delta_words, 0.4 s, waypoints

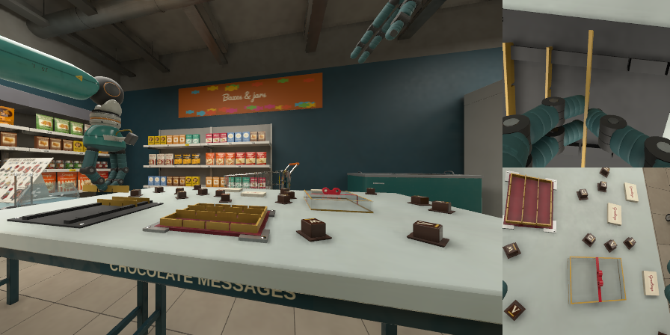R 257 -259 351, -47 79 40, 20 -34 92, 126, tips 0 -75 146, 12 74 147, -12 74 147. L -368 44 424, -1 100 0, -16 0 -99, 0, tips 0 7 144, 12 -7 146, -12 -7 146. Base. Head 20 0. Camera 111, 0 0 100, 100 0 0

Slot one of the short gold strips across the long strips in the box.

R right 0t500500500i500500500m500500500 L right 96 up 10 near 21 tipaway 1 ccw 24 tipleft 1t500478486i500518490m500518490
